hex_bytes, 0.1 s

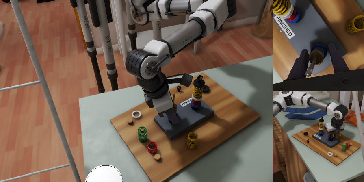R 69 559 451, 36 93 5, 13 0 -99, 41. Base. Camera 624, -5 71 71, 100 8 0

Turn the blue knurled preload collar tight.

7FA80580185180373AC49800800800
